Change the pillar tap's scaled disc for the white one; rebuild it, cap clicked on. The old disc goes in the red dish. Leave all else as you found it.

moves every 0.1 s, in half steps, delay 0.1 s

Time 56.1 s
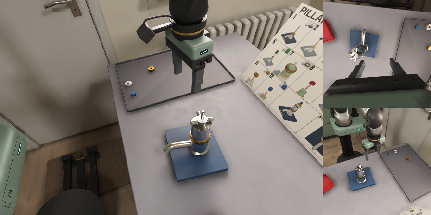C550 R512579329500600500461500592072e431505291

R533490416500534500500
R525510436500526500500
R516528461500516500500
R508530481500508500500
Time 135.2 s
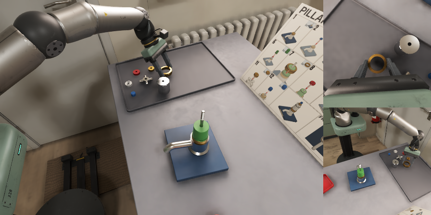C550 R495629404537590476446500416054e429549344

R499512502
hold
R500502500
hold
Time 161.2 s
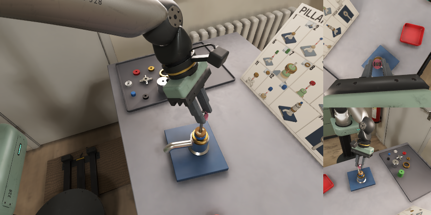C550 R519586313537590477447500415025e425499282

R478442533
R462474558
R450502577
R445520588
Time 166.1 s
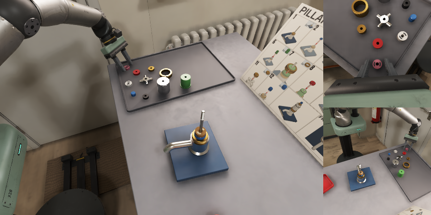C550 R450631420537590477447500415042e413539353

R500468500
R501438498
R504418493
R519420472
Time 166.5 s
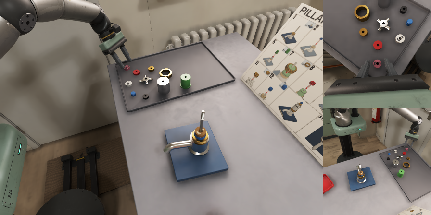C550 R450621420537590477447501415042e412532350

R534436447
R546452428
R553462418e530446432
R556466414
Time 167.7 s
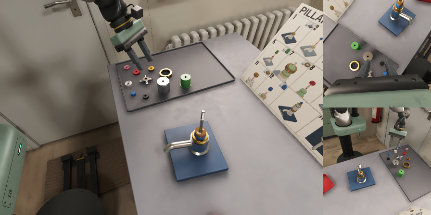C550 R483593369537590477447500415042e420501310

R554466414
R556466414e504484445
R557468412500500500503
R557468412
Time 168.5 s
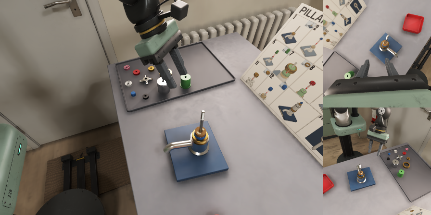C550 R508579330537590477447500415045e421496288

R553488420
R541508437
R527526458
R514530479
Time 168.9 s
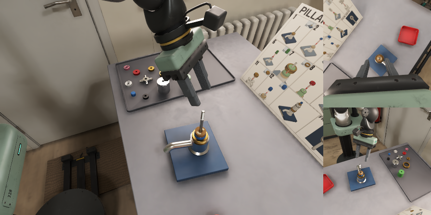C550 R518579315537590477447500415045e423498282

R505524491
hold
R499502502
hold
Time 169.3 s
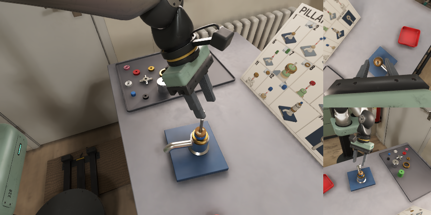C550 R519583313537590477447500415045e425498282

hold
R500500500
hold
R500502500
R500514500
R500532500
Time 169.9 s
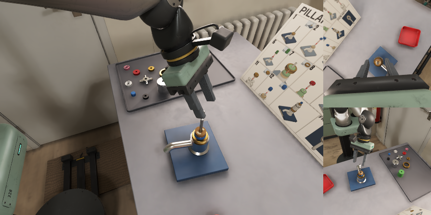C550 R519584313537590477447501415045e425499282

R500556500
R500574500
R500576500e528528504
R500566500e526526503
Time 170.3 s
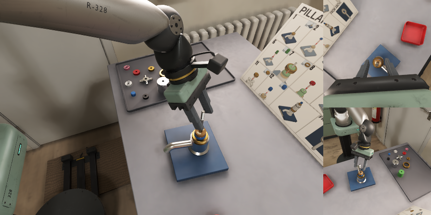C550 R519598313537590477447500415045e430503284

R500552500e519520506
R499538502e515514506
R500526500
R498518499
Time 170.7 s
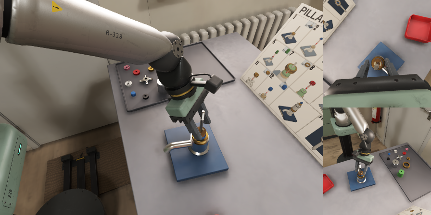C550 R519607313537590477447500415045e433507285

hold
hold
R501498498500500500460
R500500500500500500460
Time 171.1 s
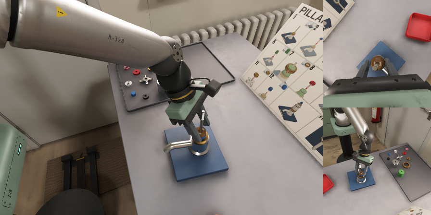C550 R519608313537590477447500415043e433507285

R500500500500500500460
R500500500500500500490
R500500500500500500490
R500500500500500500490
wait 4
R500488500
R500474500
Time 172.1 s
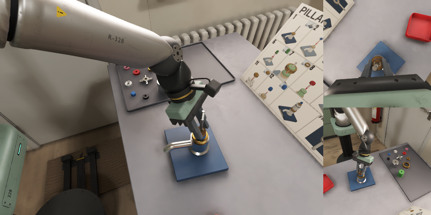C550 R519608313537590477447500415028e433507285

R500454500
R500440500
R500430500
R500430500
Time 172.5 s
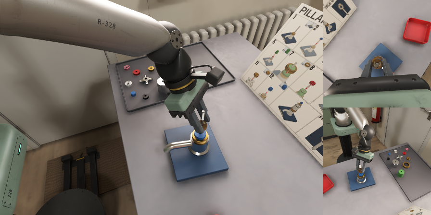C550 R519597313537590477447501415028e428502283

R502430501
R501430496
R499434481499502502500
R501446461499504502500
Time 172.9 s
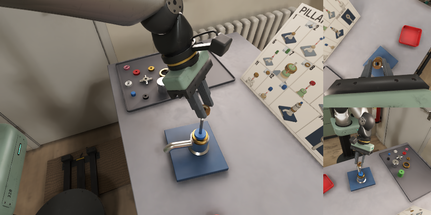C550 R519582312537590477447500415028e424498281

R503476432500506500500
R502506409500508500500
R502530401500508500500
R503544405500508500500
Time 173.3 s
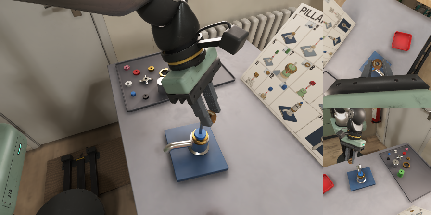C550 R519578296536590475442500418028e421495275

R502554407498508499500e505508462
R501558411498508499500
R502562413500506500500
R502562415500506500500
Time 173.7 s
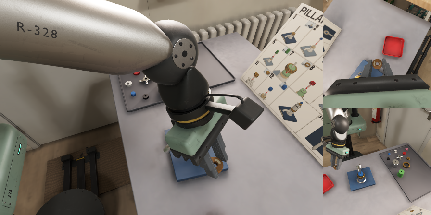C550 R520590276534590472438500422028e423498267

R500564415500508500500
R501564417501508498500
R502564421500506500500
R500562429500504500500
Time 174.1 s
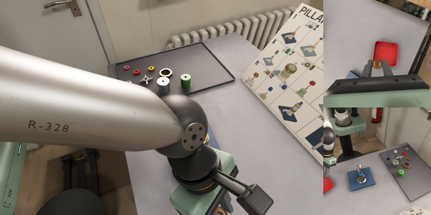C550 R520605257533590471433500425028e427503260

R500558450500504500500
R500552471
R501538488
R499524496
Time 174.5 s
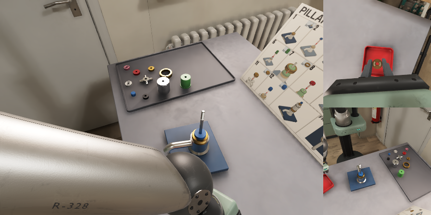C550 R520617248532590470432500427028e431508258

R500510500
R500504500
hold
hold
hold
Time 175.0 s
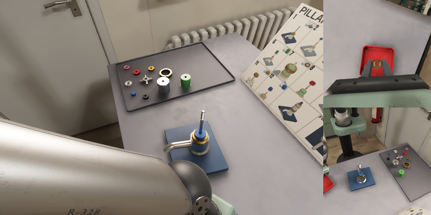C550 R520619247532590470432500427028e432509258

R500510500
R500522500
R500536500
R499542502
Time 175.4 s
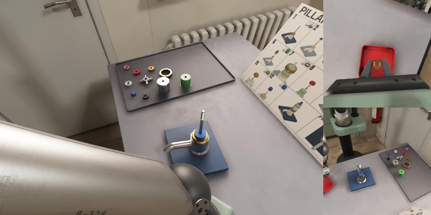C550 R520624247532590470432500427028e434511258

R499538502
R500528500
R500520500
R500514500
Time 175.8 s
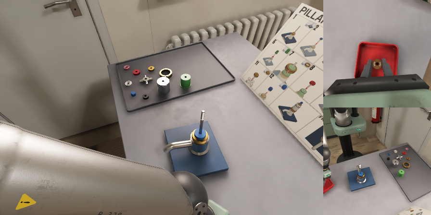C550 R520631247532590470432500427028e437515259

hold
R500502500
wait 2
R500502500500500500517
hold
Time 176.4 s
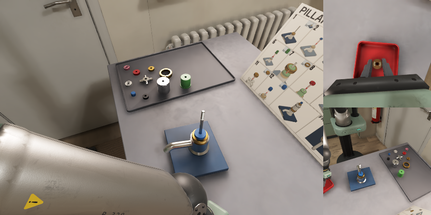C550 R520631247532590470432500427033e437515260

hold
hold
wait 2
R500484500
R500466500
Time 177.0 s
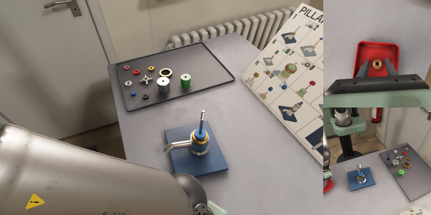C550 R520630247532590470432500427045e437514259

R499438502
R496418505
R489408524500496500500
R480412546500492500500e452450507
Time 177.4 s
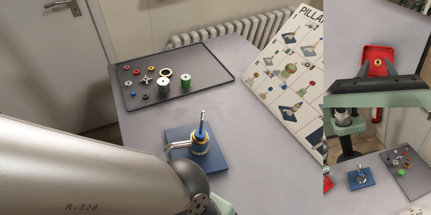C550 R519614250533590471433500426045e429505259

R473418563500490500500
R467426570500490500500
R467430576499488502500
R467432578499488502500
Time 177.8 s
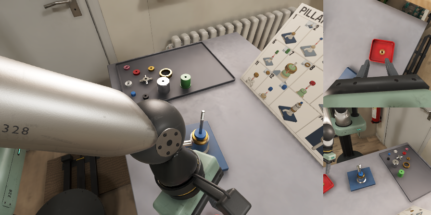C550 R512596265535590473439500421045e418495264

R464434579500488500500
R463440583502488501500
R462448587502488501500
R461458591500486500500
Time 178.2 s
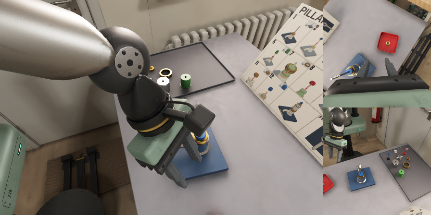C550 R504583283538590477447501415045e407487270

R457468596499486502500
R457480598499486502500
R457496598500484500500
R456508600500484500500
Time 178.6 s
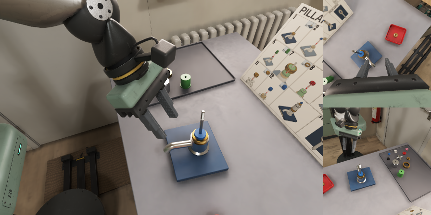C550 R495578305540590481457500410045e401484277

R457518598500486500500
R457524598502486501500
R457530596502484501500e517508522
R457534596500484500500
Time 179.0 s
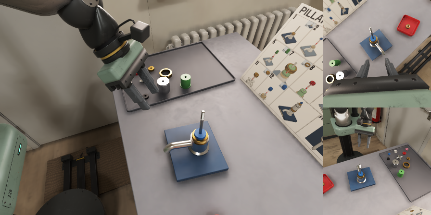C550 R485583326542590486468500405045e403484283

R458536594500486500500
R458538594500486500500
R459540592500486500500
R458540594500486500500
